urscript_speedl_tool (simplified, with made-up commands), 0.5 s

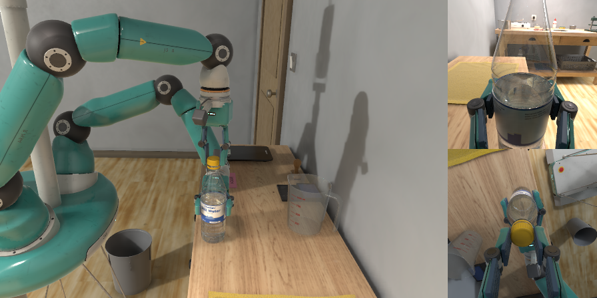R -15 285 682, 0 100 1, -97 0 25, 30. L -16 412 665, -3 0 -100, -100 0 3, 59. Camera 1356, 1 36 93, 100 -2 0

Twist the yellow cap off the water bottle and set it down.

right: speedl(in_tool([0.001, 0.000, -0.001, -0.01, 0.00, -1.92]), a=5)
right: rq_move(215)
left: speedl(in_tool([0.000, 0.000, 0.000, 0.00, 0.00, 0.00]), a=5)
left: rq_move(109)
